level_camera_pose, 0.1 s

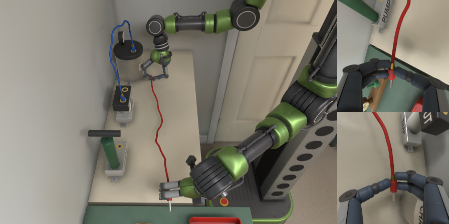R -81 756 854, -42 82 -39, -89 -45 2, 7, tips 0 -12 126, 12 11 130, -12 13 130. L -5 726 317, -67 72 16, 74 63 24, 6, tips 0 10 125, 12 -12 130, -12 -14 130. Base. Camera 1662, 0 75 66, 100 0 0
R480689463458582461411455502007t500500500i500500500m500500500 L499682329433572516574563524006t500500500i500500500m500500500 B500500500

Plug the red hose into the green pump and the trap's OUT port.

R480685463446569452417446516000t500514492i500488493m500486493 L497679331422558521562569537000t500487492i500513492m500514492
